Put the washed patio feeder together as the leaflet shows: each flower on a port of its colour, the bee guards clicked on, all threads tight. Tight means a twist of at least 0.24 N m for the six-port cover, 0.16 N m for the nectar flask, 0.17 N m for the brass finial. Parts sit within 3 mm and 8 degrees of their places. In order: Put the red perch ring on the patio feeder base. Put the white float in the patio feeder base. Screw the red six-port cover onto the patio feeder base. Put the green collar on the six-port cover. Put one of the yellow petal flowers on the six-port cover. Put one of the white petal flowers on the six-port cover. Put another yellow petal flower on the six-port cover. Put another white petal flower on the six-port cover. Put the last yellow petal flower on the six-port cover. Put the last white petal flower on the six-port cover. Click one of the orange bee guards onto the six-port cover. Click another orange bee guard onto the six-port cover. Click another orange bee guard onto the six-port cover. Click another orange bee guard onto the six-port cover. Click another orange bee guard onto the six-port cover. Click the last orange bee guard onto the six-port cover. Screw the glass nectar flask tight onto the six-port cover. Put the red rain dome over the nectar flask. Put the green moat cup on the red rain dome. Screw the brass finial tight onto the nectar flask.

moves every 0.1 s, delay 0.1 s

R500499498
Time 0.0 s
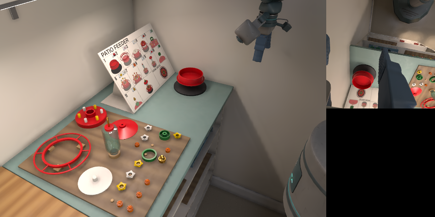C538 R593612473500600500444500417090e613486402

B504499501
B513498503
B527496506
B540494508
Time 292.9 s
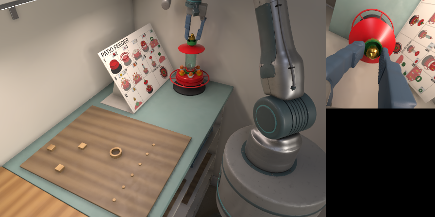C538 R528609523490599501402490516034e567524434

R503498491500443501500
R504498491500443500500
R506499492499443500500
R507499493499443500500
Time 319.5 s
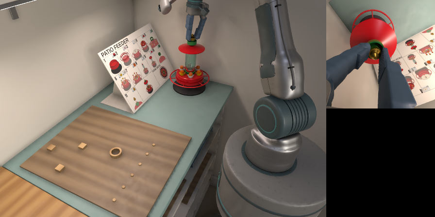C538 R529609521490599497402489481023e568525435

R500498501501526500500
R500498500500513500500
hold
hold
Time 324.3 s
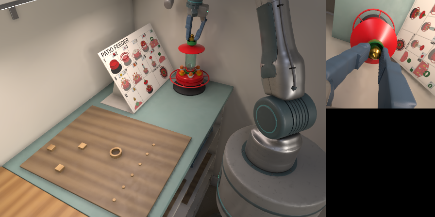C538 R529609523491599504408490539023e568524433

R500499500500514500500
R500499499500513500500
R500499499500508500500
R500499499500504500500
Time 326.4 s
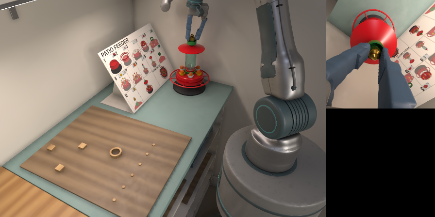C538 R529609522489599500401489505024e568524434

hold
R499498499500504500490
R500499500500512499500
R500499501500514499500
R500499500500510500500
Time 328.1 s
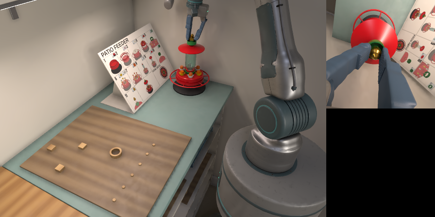C538 R530609523491600503408490538022e568524434

R499499499500501500512
R499499499500498500500
R497499497500484500500
R497498494500467501500
R498498492500453501500
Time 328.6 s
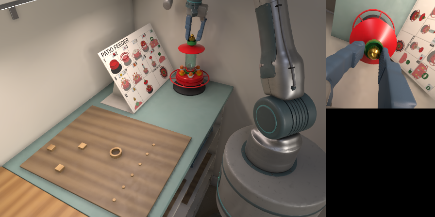C538 R529610523491600502405491530034e567524434

R501498491500446501500
R502499490500442501500
R504498491499442501500
R506498492499442500500
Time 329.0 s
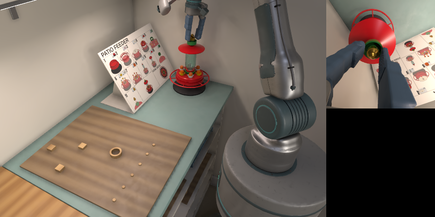C538 R528609520491599495410490458034e567525435

R507499493499442500500
R508499494499441501500
R509498496499441501500
R509498499500442500500
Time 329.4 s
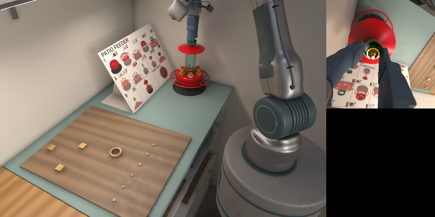C538 R531609518497599489473489404034e566526437

R509499500500442500500
R508499501499442500500
R508499503499442500500
R506498505500442500500
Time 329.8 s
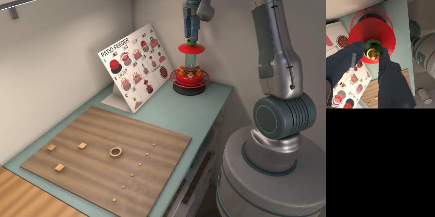C538 R535609518506599490554489417034e565526437

R504498505500443500500
R502498505500449500500
R500499505500458500500
R499499503500475500500
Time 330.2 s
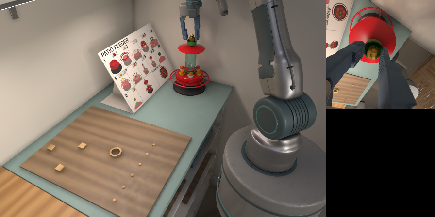C538 R536609521511599497598489482034e565526436

hold
R500498498501499500500
hold
hold
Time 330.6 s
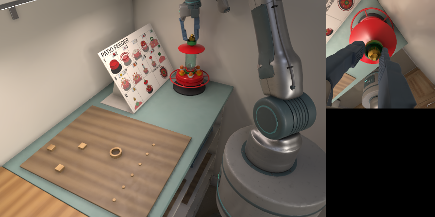C538 R536609522511599500599489504034e565526436

R501499499500500500482
hold
hold
hold
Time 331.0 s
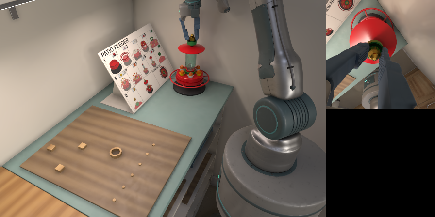C538 R536609522511599500599489504024e565526436

R501498498500503500500
R501498496500515500500
R501498494501530500490
R500498493501542500500
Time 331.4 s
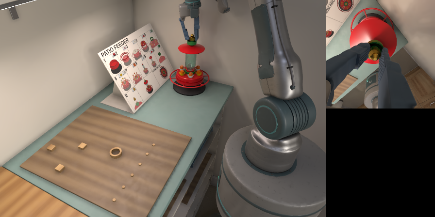C538 R536609522511599499599489501024e565526436

R498498492500549500500
R497498492500552500500
R496498493500553500500
R496498495500553500500
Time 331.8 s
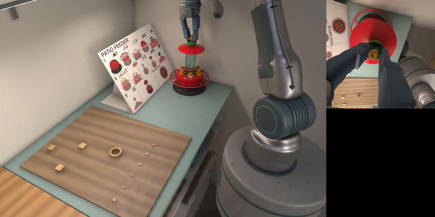C538 R535609520509599493575489435024e565527437

R496499496500552500500
R495499496500553500500
R495499497500553500500
R495500499500547500490
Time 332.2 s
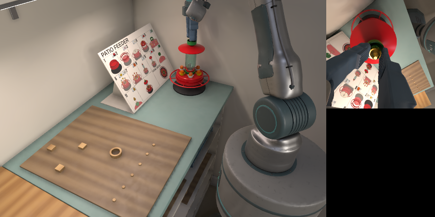C538 R533609518502599489510489401024e565527438

R496500499500539500490
R497500499500525500490
R498500498500512500500
hold
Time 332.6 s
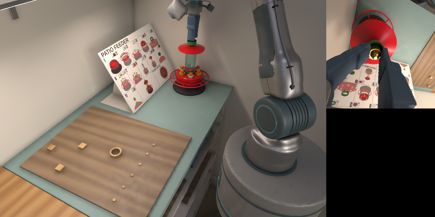C538 R531609519496599490457489410022e566527438

hold
hold
hold
R499500498501513500500
R497501499501526500500
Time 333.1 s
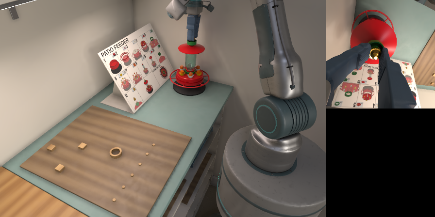C538 R531609519496599490453489413022e566526438

R497501500500535500500
R497505501499539501500
R498505501499538501500
R499506500500532500500
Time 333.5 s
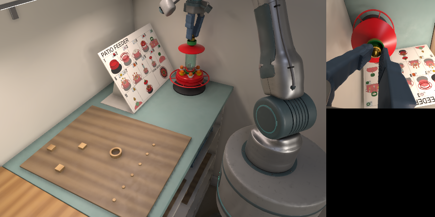C538 R529608520492599495416490447017e567525436

R499506498500521500509
R499506497499510500490
R499505496499504501500
hold
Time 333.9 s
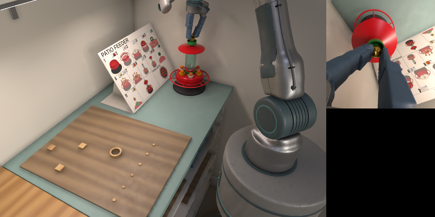C538 R529608521491600497405490470017e567525435

R499505496499500501509
R499505496499500500490
hold
R499505496499500500510
hold
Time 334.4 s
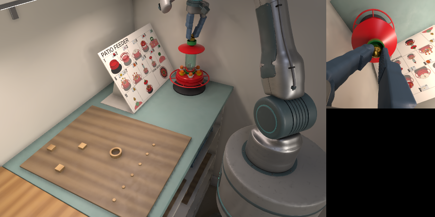C538 R529608521490599497405490471016e568525435

hold
R499505497500512499500
R502507500500523499494
R501504501500520501500
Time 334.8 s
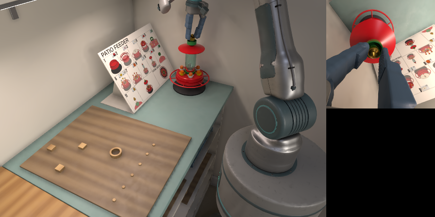C538 R529608521491600497403490477026e567525435

R501503499499511501500
hold
hold
R499505498
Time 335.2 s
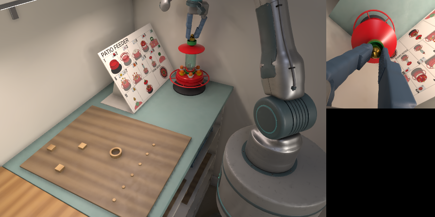C538 R529608522491600499401491497018e567524435

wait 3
R499505498500499501515
hold
hold
R500506498
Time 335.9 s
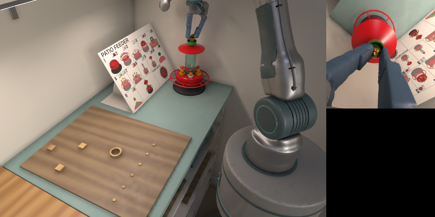C538 R529608522491600499400491497019e567525435

hold
hold
hold
R500498498
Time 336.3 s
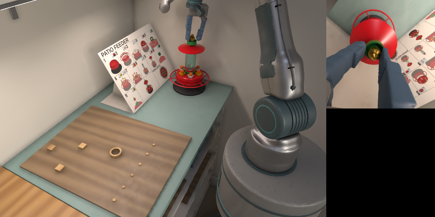C538 R529610522490599499401490496033e567525435

hold
hold
R500499498500500500484
hold
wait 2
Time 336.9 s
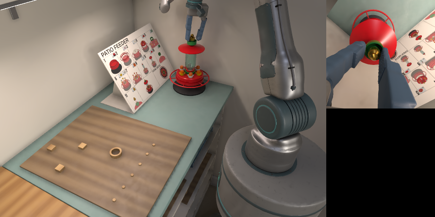C538 R529610521490599499401490496031e567525435

hold
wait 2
R500498499500500500490
R500498499500504500500
R500498500501509500500
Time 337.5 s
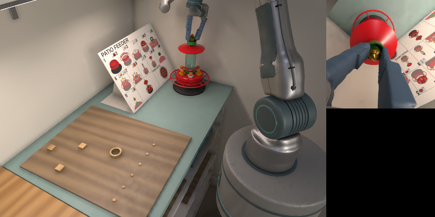C538 R529610521490599499401490496024e568525435

R500498500501512500500
R500498500500511500500
R500498499500507501500
hold
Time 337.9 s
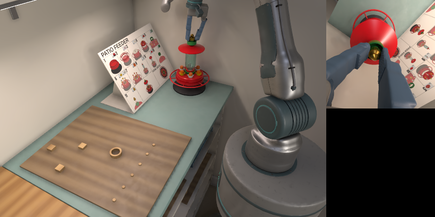C538 R529610522490600500401490509024e567524434

hold
hold
R500499499500504500500
R500499499500508500500
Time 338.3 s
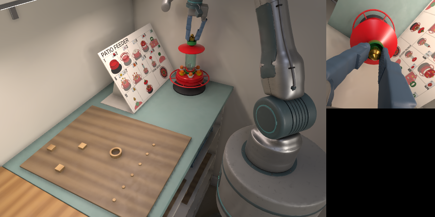C538 R529610522490599501401490511024e568524434

R500499499500508500500
R500499499500506500500
hold
hold
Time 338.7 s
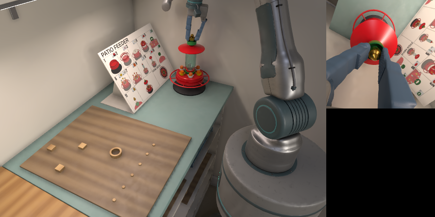C538 R529610522491600501403491521024e568524434

R501499501501517501500
R501499502501531500500
R501499501500524500500
R500499500500509500500
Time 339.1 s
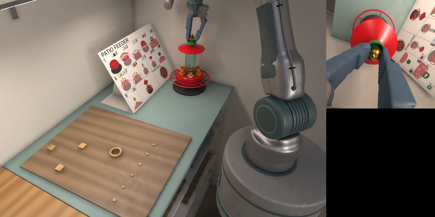C538 R529610523491600504410490542023e568524433

hold
R500499499
R500499499501501500512
hold
hold
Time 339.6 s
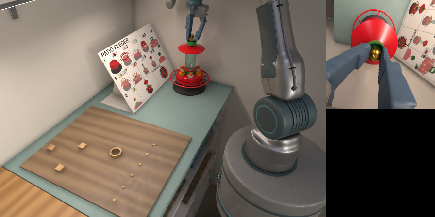C538 R530610523492600504413490549022e568524433

hold
R501498498
R500491498
R500484498
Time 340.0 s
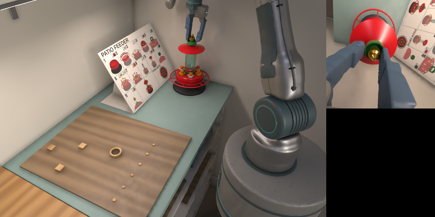C538 R529610523491600505414490549035e568524433

R502477495
R506474488
R513479469
R519489452
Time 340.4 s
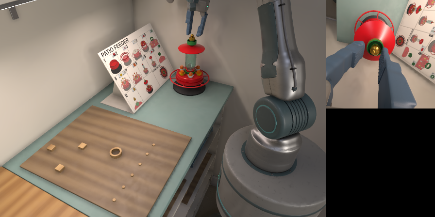C538 R530602522491600505414490549035e569522430

R521494445
R519495450
R515495463499500500500
R510494476
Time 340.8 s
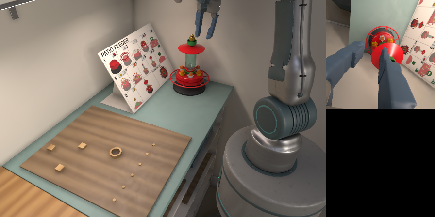C538 R538599502491599506414489549035e576514411

R505496488
hold
hold
hold
